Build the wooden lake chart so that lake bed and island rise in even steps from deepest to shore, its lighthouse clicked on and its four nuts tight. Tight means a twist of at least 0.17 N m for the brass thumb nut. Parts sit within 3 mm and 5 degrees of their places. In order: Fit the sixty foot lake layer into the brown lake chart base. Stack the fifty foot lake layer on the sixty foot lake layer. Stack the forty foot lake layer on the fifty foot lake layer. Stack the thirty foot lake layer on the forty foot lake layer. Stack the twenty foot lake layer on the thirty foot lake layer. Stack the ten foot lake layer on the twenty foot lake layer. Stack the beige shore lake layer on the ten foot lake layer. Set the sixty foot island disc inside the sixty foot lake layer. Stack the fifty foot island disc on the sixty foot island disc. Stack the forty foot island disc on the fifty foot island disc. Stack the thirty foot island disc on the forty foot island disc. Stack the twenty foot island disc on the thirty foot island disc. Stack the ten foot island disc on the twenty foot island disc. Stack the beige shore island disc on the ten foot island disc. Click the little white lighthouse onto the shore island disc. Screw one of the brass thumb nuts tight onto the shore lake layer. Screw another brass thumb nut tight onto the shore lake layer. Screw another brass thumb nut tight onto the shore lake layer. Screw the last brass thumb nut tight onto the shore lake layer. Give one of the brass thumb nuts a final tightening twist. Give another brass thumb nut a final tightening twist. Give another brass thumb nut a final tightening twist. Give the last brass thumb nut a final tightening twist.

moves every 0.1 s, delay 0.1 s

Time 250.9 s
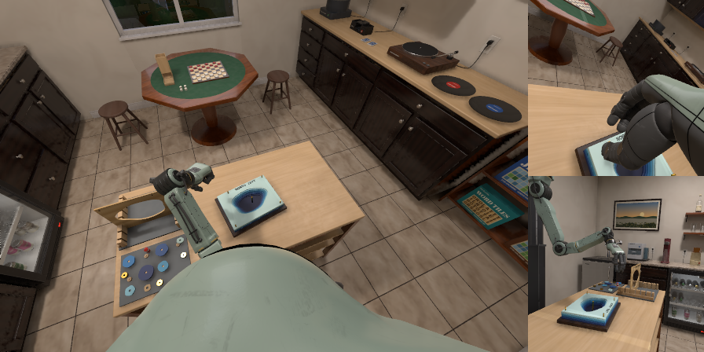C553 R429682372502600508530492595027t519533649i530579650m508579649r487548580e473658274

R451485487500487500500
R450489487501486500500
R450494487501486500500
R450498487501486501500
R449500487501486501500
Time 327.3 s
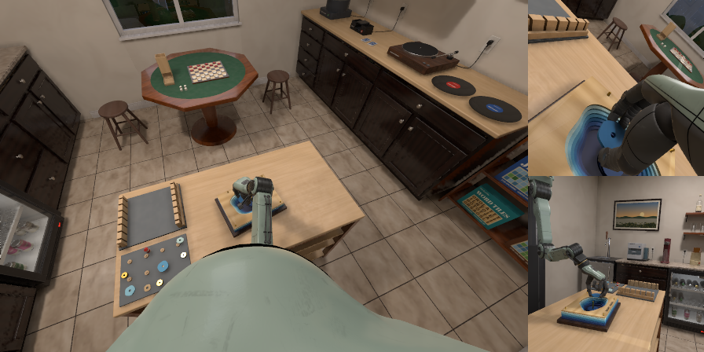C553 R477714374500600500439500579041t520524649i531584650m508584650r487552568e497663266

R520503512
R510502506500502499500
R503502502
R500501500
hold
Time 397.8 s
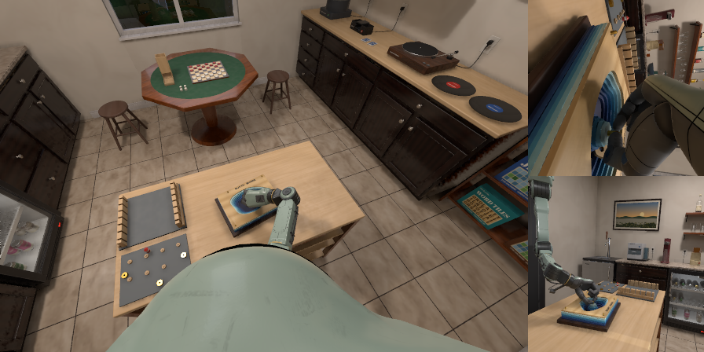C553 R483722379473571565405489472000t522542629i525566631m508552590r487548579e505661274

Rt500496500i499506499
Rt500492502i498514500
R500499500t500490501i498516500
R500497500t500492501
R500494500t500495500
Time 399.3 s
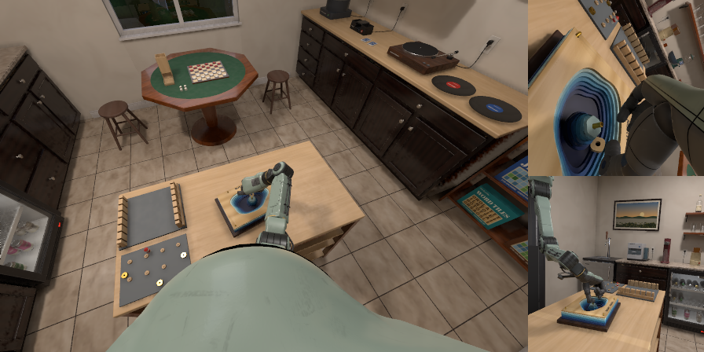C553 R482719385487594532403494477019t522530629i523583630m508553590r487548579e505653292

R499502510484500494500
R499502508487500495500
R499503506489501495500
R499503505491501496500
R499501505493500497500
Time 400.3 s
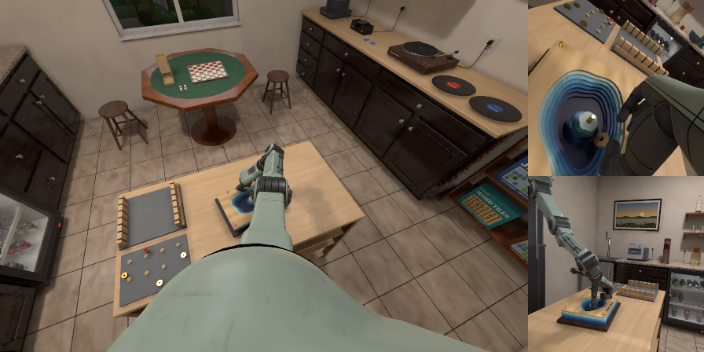C553 R482721389499600500402499479019t522530629i523583630m508553590r487548579e504625324

R500501500502500500500
R500501499505500501500
R500501498508500501500
R501501498510500501500
R501502497512499502500
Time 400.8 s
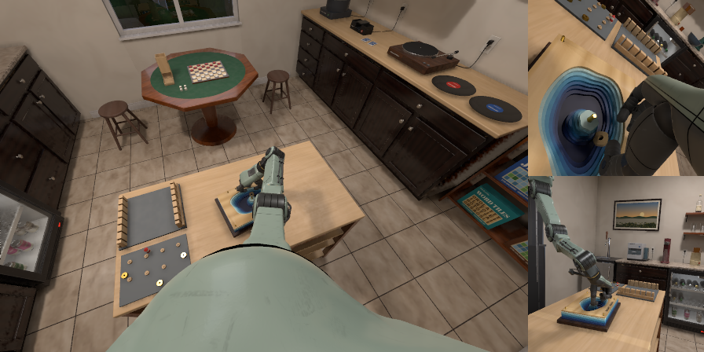C553 R482721389498599511402501479019t522530629i523583630m508553590r487548579e504638313

R501503497514499503500
R501504497515499503500
R500504497515499502500
R500504497515499502500
R500505497515499503500
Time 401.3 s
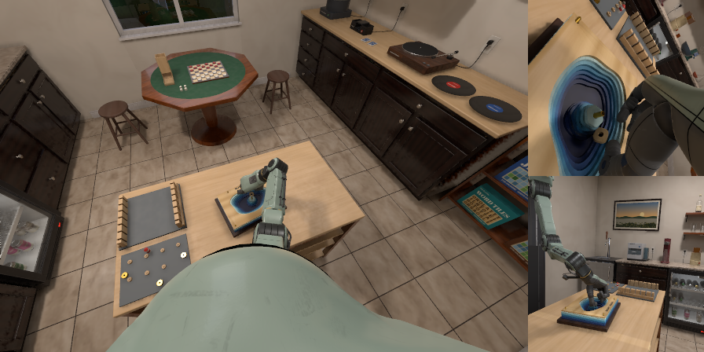C553 R482722389494594535403502477019t522530629i523583630m508553590r487548579e504649298

R501506497515500503500
R501505497515500502500
R501506497514499502500
R501507497512499502500
R501507497509500502500
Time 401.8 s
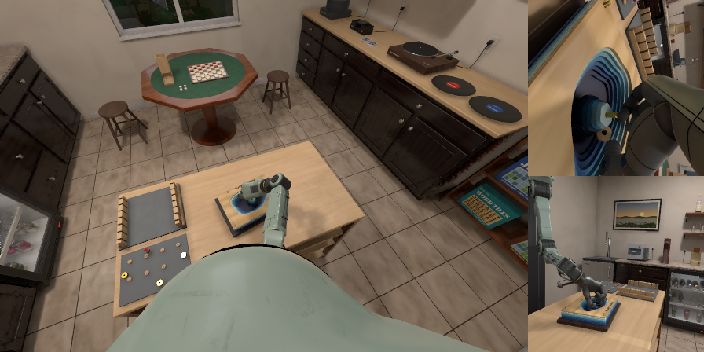C553 R483725388490581558403504477019t522530629i523583630m508553590r487548579e503657284

R500506498505500501500
R500504499
hold
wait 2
R500501500
R500503501
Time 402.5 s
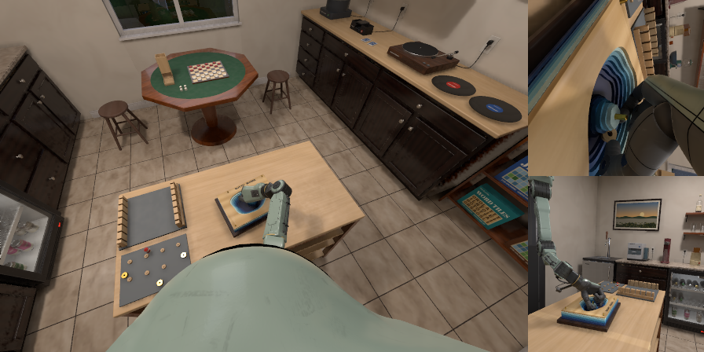C553 R483727387489577563403504477019t522530629i523583630m508553590r487548579e503659280

R500504502500499501500
R499505503
R500505503
R500504503
R500504503
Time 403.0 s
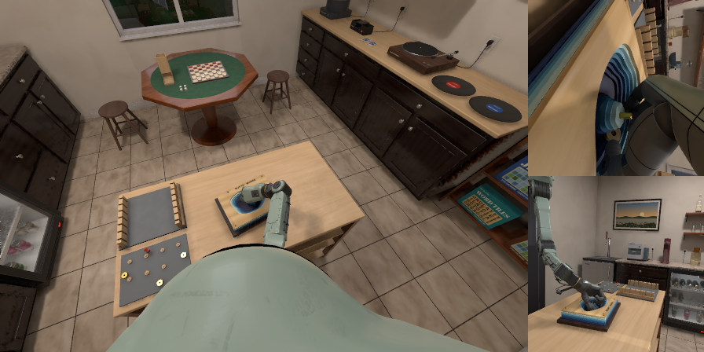C553 R482729388487576563403504476019t522530629i523583630m508553590r487548579e504658282

hold
R500503503
R500503503
hold
hold
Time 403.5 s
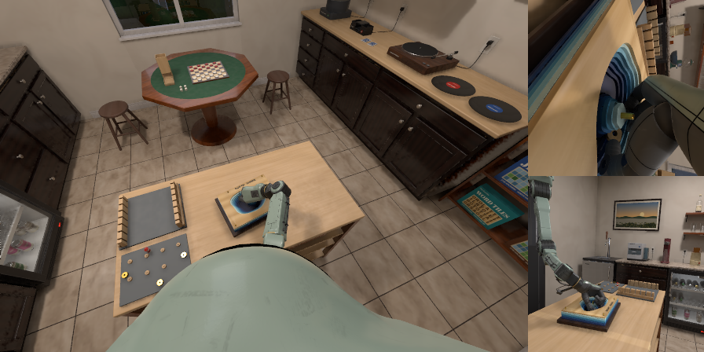C553 R482730389489576564403505477018t522530629i523583630m508553590r487548579e504658282

hold
R501501503
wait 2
Rt500503500i500497500
Rt500504500i501495500
Rt500504500
Rt500504500i501495500
Ri500495500
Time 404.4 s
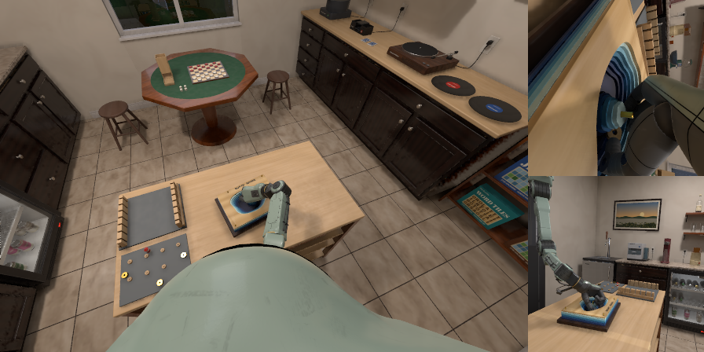C553 R483729389489576564403504477013t523533629i524578630m508553590r487548579e504658282

Ri500495500
Rt499503500i500495500
Rt500503500i501495500
Rt500500499i500499499
Rt501502498i501498498m500500497r500501498
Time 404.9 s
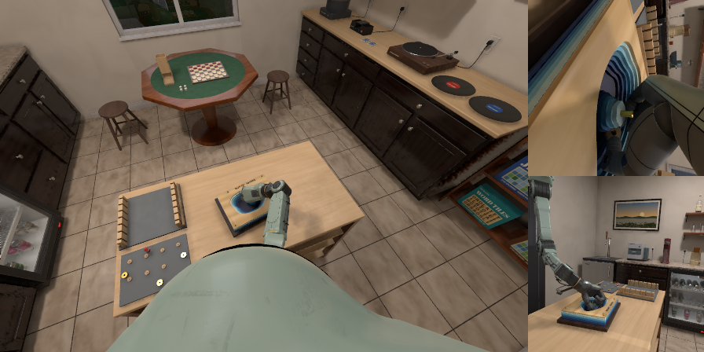C553 R482729389488576564403504477008t522535629i524573631m508553590r487548579e504658283

Rt501503498i501497498m500499496r500500496
Rt501504499
Ri500496499m500500496r500500497
Rm500500496r500500497
Rm500500496r500500497
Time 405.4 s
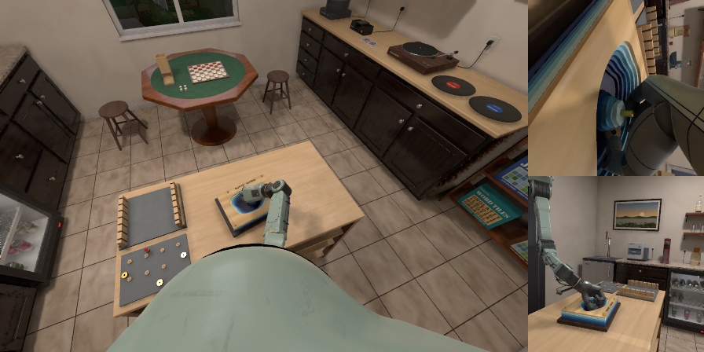C553 R482729389488576563403504476008t522536629i524573631m508552584r487548574e504657283

Rm500500496r500501497
R499501500
R500500499m500501497r500501498
R500498499r500501498
R500495499t500502499
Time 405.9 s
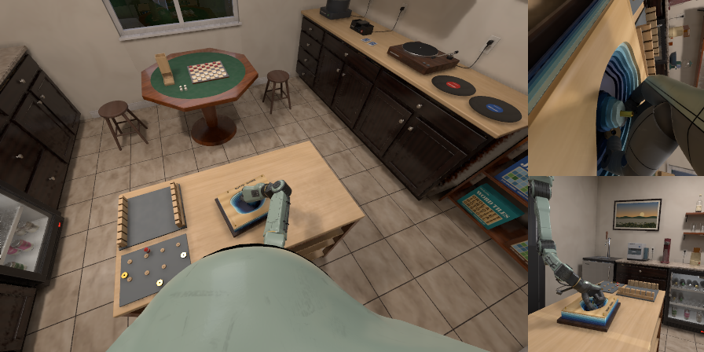C553 R483729389488576563403504476008t522536629i524573631m508553579r487550571e504658283

R500493499t500501499i500497499m500500501r500500501
R500492499499500500500m500500502
R500491499498500500500m500500503r500500502
R500491500495500499500
R500492500491501498500
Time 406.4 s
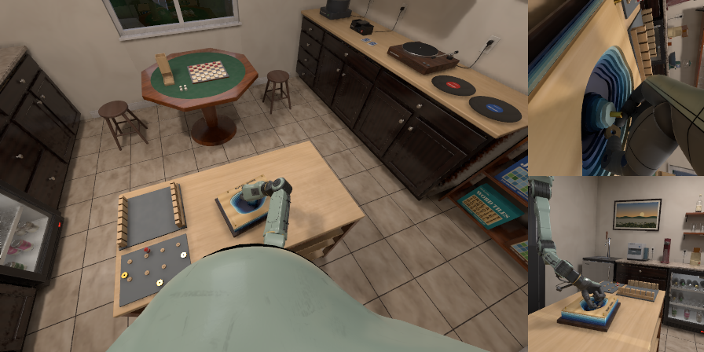C553 R483725388488578561403503476008t523536629i524573631m508553581r487550572e504658282

R500491501489501498500
R500491500487501498500
R500491500486501498500
R500492500485500497500
R500493500485500497500
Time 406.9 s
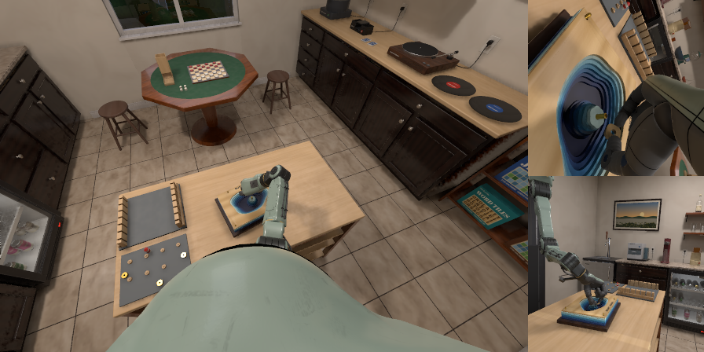C553 R483721387492590542403502477008t523536629i524573631m508553582r487550572e504654290

R499492500486501498500
R500494498487501498500
R501495496488501497500
R500497494488501498500
R500499492489500498500
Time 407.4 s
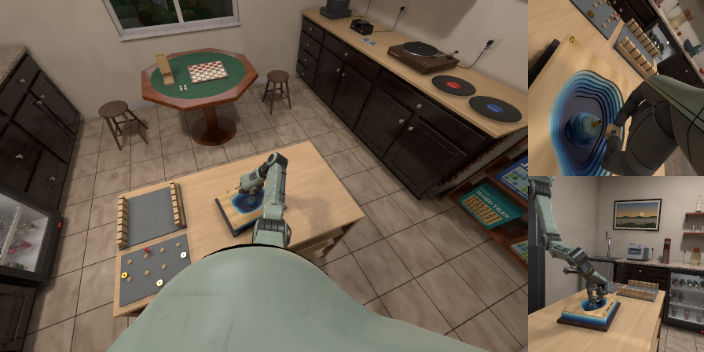C553 R483718385497598518402501479008t523536629i524573631m508553582r487550572e504647301

R501501491490500498500
R501501491491501499500
R500500491493500499500
R500499494495500499500
hold
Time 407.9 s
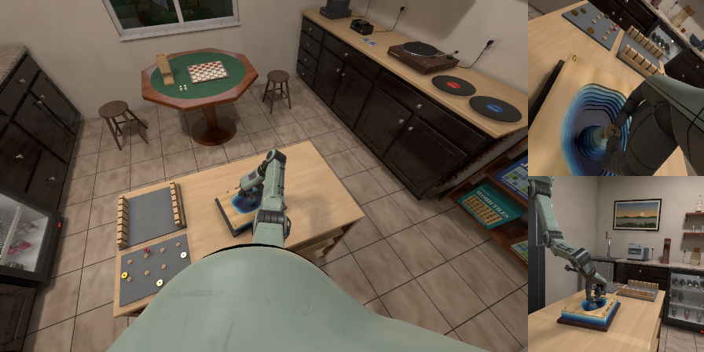C553 R483718380499600502402500479008t523536629i524573631m508553582r487550572e504643306

hold
hold
R500502500
hold
R500503500
R500504500
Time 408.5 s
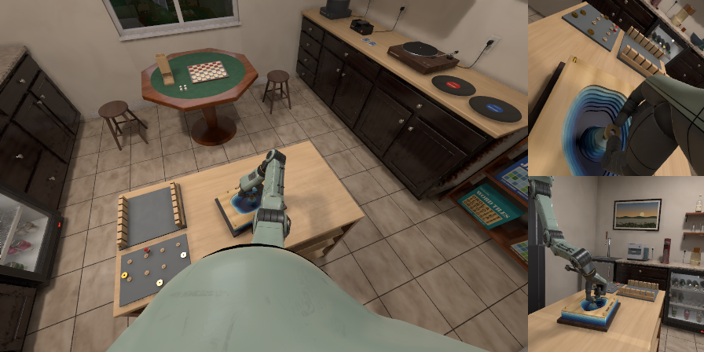C553 R483719379500600500402500479008t523536629i524573631m508553582r487550572e504643307

R500505500
R500504500
R500503500
R500502500
hold
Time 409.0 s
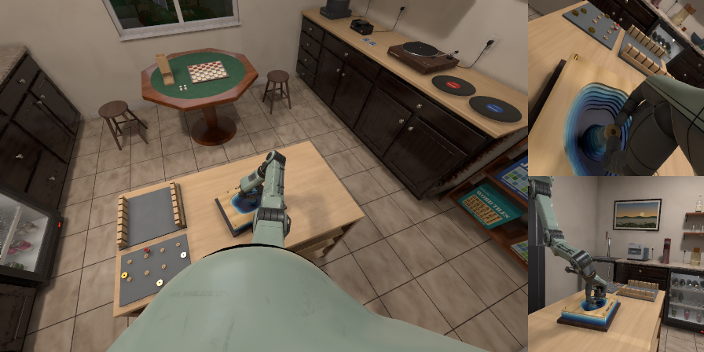C553 R483721379499600500402500479008t523536629i524573631m508553582r487550572e504642308

hold
R500501500
R500503500
R500504500
R500505500
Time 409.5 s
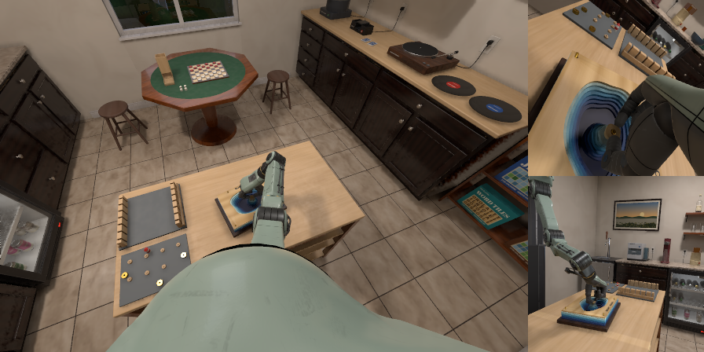C553 R483722379500600500402500479008t523536629i524573631m508553582r487550572e504642308

R500505500
R500503500
hold
hold
R500500500r500500501
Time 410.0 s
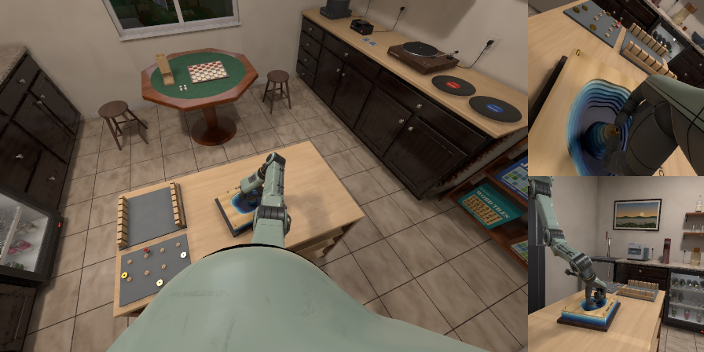C553 R483724379500600500402500479008t523536629i524573631m508553582r487550572e504641309

Rt500501500i500499500r500500501
Rt500499500i500501500r500500499
Rr500500499
R500498500t500498500i500502500
R500496500t500496500i499506500m500500503r500499503
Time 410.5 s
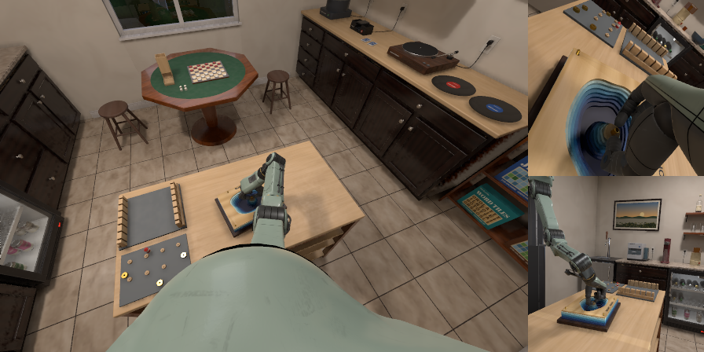C553 R483724379500600500402500479010t523535629i524574631m508553582r487550572e504641309

R500490500m500499505r500499505
R500485500t500499500m500500506r500499506
R500485500i500502499m500500505r500499505
R500488499
hold
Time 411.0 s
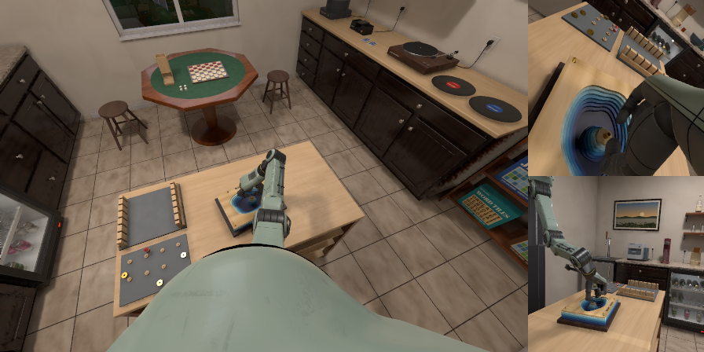C553 R483718379500600501402500479015t523532629i523580631m508552588r487548579e504643307

R500498500
hold
hold
R495500497500501500500
R487500493500502500500
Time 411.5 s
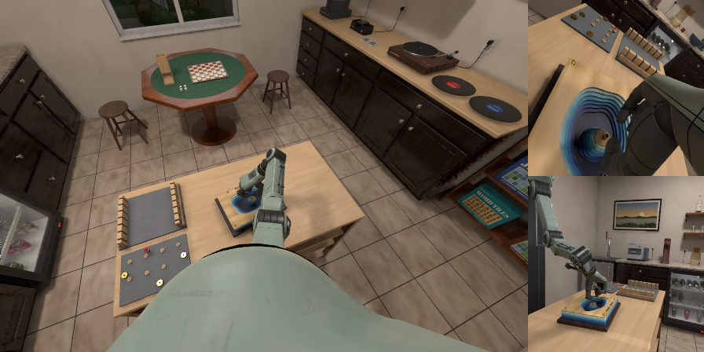C553 R483716379500600500402500479015t523532629i523580630m508553589r487548579e504643307

R476500487500505500500
R466500482500507500500
R457501477500508500500
R453502474500509500500
R452503473500509500500
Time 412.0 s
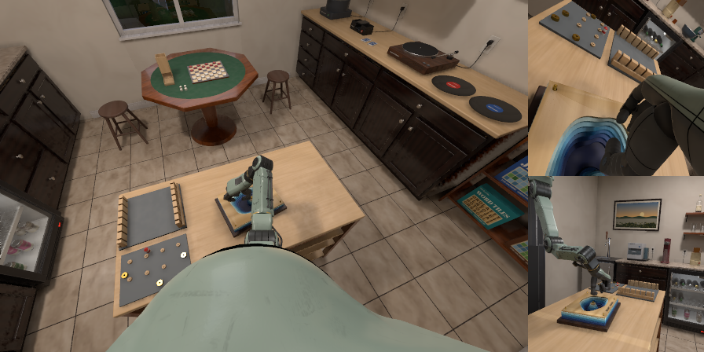C553 R466717370500600500400500491015t523532629i523580630m508553589r487548579e497652294

R451503474500509501500
R452503474500510501500
R452503474500510501500
R451503474500509501500
R452503474500509501500
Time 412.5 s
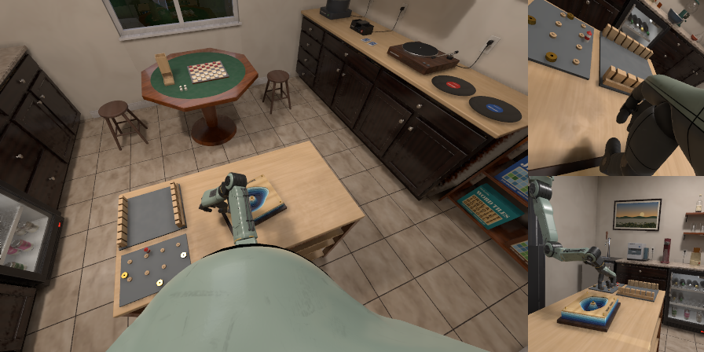C553 R436718355501600500401501511015t523532629i523580630m508553589r487548579e489661273

R452503474500510501500
R452503474500510501500
R452503474500509501500
R452504475500509501500
R452504475500509501500
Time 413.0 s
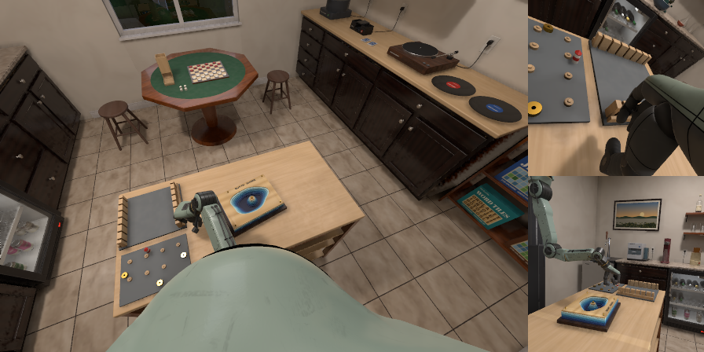C553 R412720342500600500404501527015t523532629i523580630m508553589r487548579e485663265

R451503474501509501500
R451503474501510500500
R451503475500510500500
R452504475500509501500
R455505476500508501500
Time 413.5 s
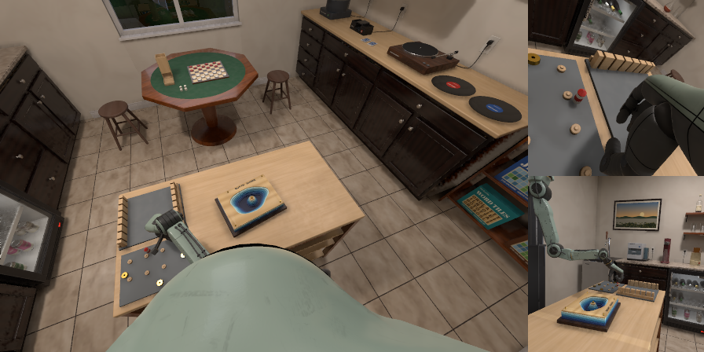C553 R385722328501600500411501545015t523532629i523580630m508553589r487548579e478663261

R462505480500507501500
R472505485500506501500
R485504492
R494503497
R498501499
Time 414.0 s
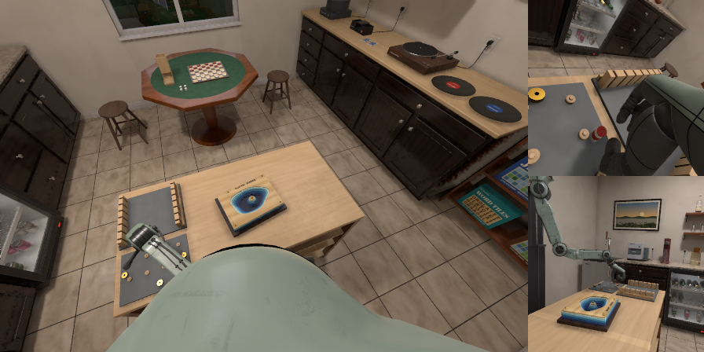C553 R369724319500600500415500553015t523532629i523580630m508553589r487548579e469660261

hold
R500500500500501500500
hold
R501500500500500500500
hold
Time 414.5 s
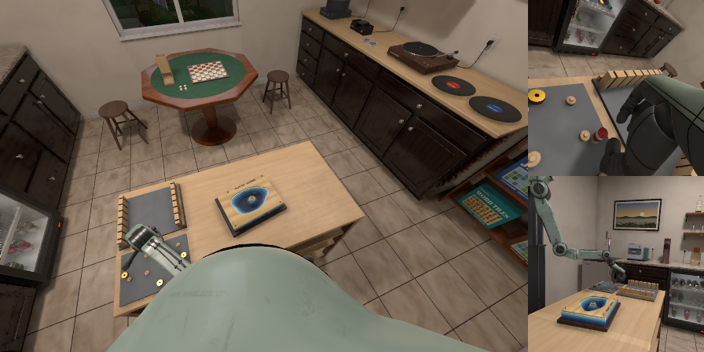C553 R369724319500600500416500554015t523532629i523580630m508553589r487548579e469660261

R500501500
R498503497
R496507494
R497512494
R497514496
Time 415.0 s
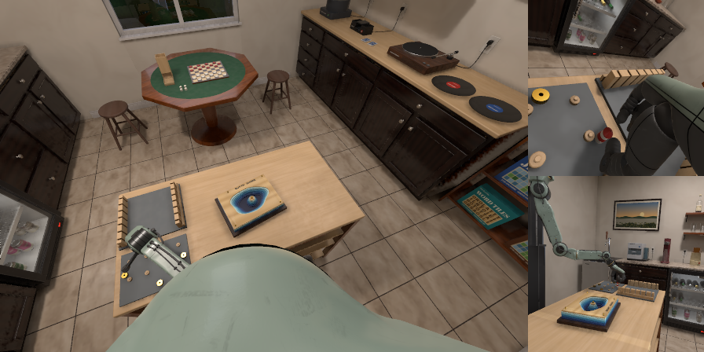C553 R368728317500600500416500554015t523532629i523580630m508553589r487548579e469660260

R499516498
R500514500
R500511500
R500507500
hold
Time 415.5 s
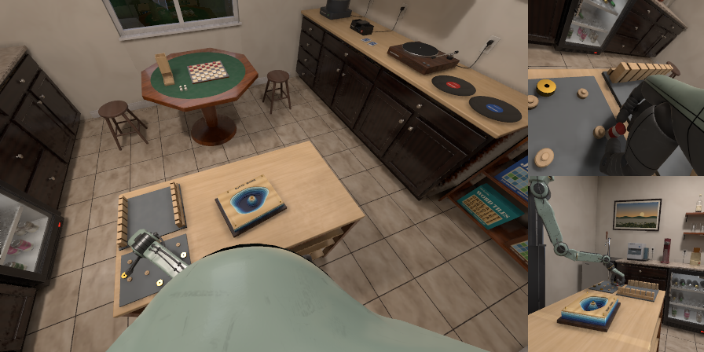C553 R367734317500600500416500554015t523532629i523580630m508553589r487548579e467660261

hold
hold
Rt499504500i500497500
Rt500505500i501495500
hold
Ri500495500
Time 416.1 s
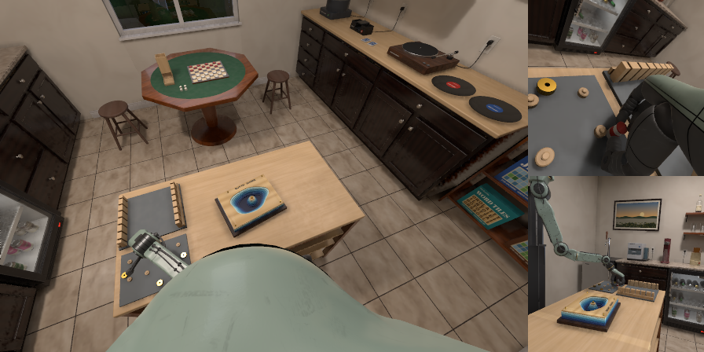C553 R368734317500600500416500554009t522536629i524577630m508553589r487548579e468660261

Rt500501500i500495501
Rt500501499i500495500
Rt500502500i501495500
Rt500503500
Rt500503498i501495497m500500499r500500499
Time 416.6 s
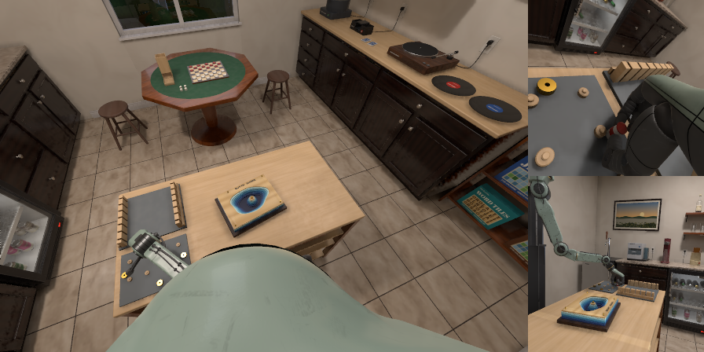C553 R368734317500600500416500554005t522538629i524571631m508553589r487548579e468660261

Rt501509495i502491494m500500496r500500497
Rt502513493i503487492r500500496
Ri502488493m500500496
Rt502514494i502486493m500500496r500500497
Rm500500496r500500497
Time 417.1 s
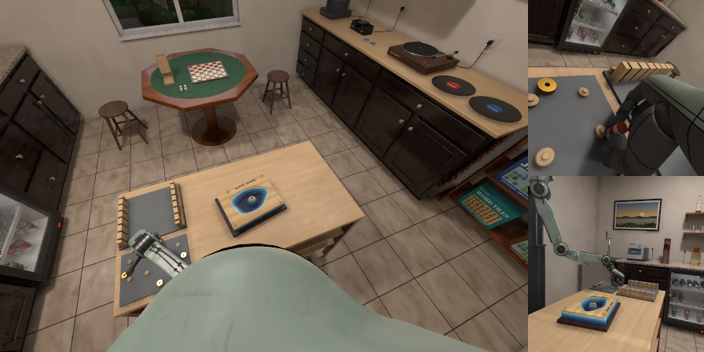C553 R368735317500600500416500554003t522539628i525570630m508553584r487548575e468660261

Rm500500496r500500497
Rm500500496r500501497
Rm500500496r500501497
Rt503513494i500488493m500500497r500501497
Rt503512495i499489494m500501497r500501497
